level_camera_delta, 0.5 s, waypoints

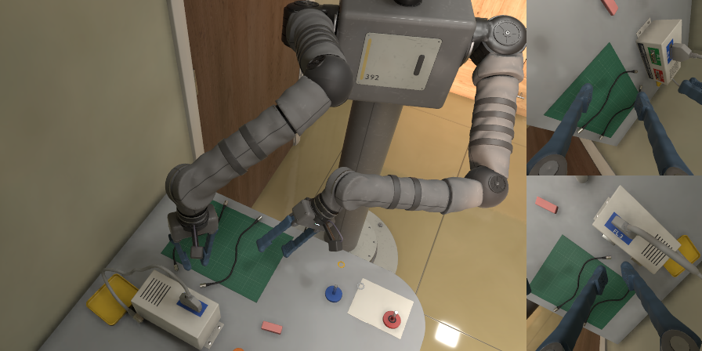R -149 986 518, -6 99 -12, -94 -10 -34, 24. L 39 1037 582, -63 76 -17, -74 -65 -18, 72. Camera 1154, 1 79 61, 100 -1 0

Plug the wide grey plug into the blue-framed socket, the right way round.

R391531559452561500500 L500500500
